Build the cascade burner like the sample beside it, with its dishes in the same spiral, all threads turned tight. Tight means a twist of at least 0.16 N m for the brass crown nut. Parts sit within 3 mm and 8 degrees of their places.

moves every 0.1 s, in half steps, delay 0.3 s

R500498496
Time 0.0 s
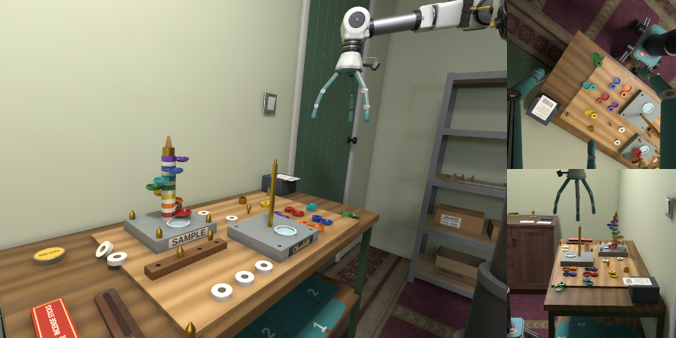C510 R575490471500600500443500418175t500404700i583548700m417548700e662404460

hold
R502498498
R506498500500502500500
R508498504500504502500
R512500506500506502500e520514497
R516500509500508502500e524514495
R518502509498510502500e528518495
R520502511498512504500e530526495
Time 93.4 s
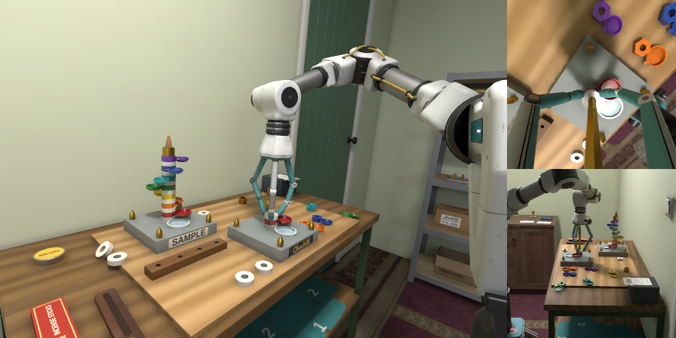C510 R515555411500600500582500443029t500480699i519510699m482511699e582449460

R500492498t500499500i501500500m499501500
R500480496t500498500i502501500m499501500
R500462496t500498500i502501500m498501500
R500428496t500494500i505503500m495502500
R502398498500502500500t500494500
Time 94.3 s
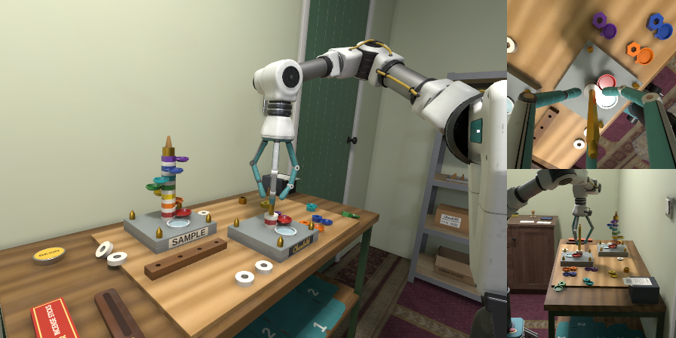C510 R515538412500600500581500442044t500472699i525514700m475514700e587443459

R512404506
R525430519
R549464538500502498500
R570500552
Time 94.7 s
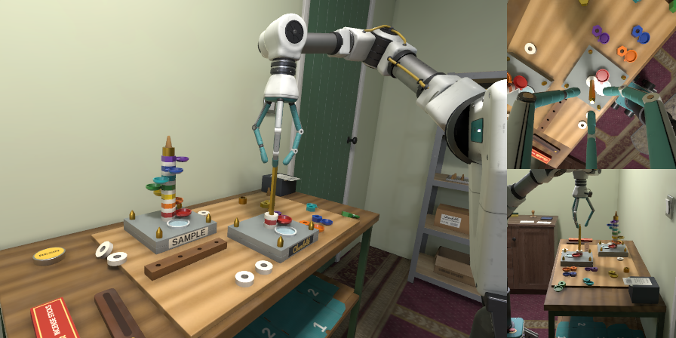C510 R516516412500600500581500441046t500470700i525514700m475515700e593436456

R580546559e585540545
R576584553500502500500e576554547
R565612542500504500500e561558542
R553624534e545566542
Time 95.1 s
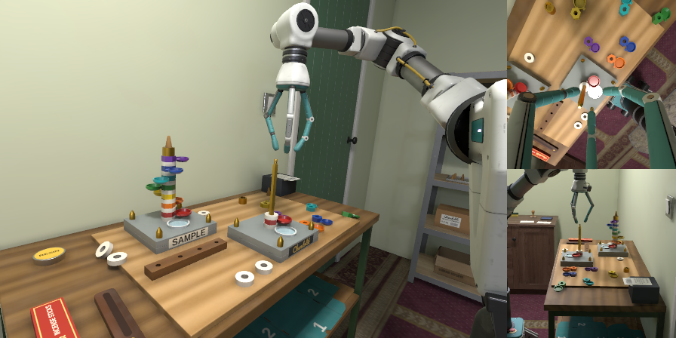C510 R526515420500600500580500441046t500470700i525514700m475515700e606439461

R545630526e530582545
R539632521502502500500e523586543
R535630517e519592541
R530622515e513586532
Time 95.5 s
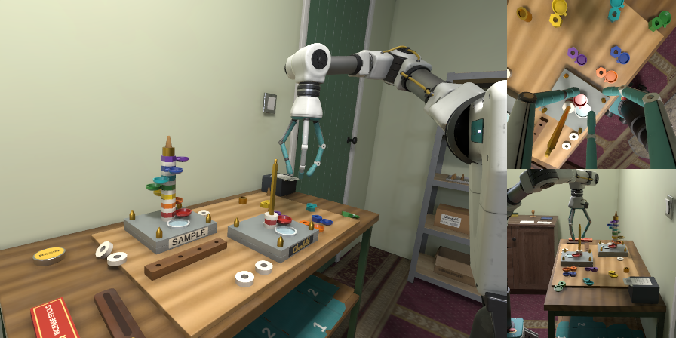C510 R537536428500600499579500439046t500470700i525514700m475515700e614450469

R522594509500502500500
R514564504
R506532500
hold
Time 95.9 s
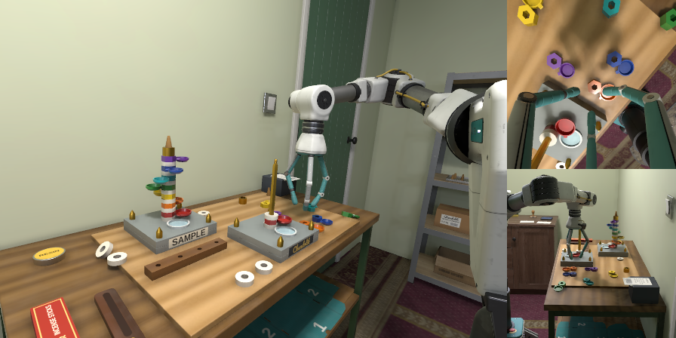C510 R542558431500600500579500438046t500470700i525514700m475515700e616464475

hold
hold
R502506498
R502512498
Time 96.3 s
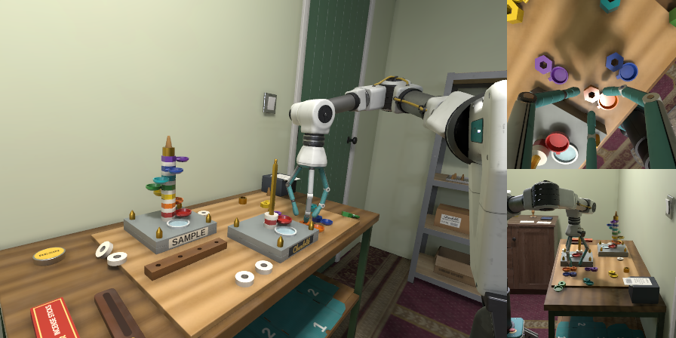C510 R543562432500600500578500438046t500470700i525514700m475515700e616466476

R502520498
R502524498
R502524498
R502520498
R500512498
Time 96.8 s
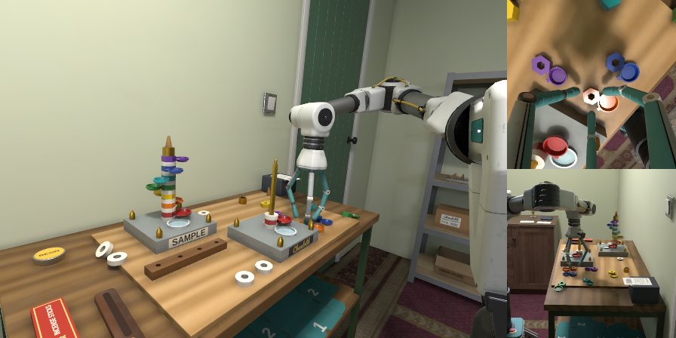C510 R543565432500600500578500438046t500470700i525514700m475515700e616468476

hold
hold
hold
R500498496t500504500i497499500m503498500
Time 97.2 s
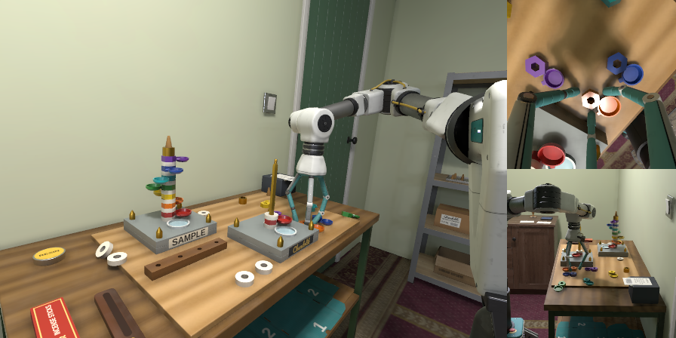C510 R543568432500600500578500438046t500470700i525514700m475515700e615469476

Rt500509500i492496500m507496500
Rt500513500i489494500m511494500
Rt500505499i495497499m505497499
Rt500508497i491494496m510494496
Rt500511495i486491494m514491494
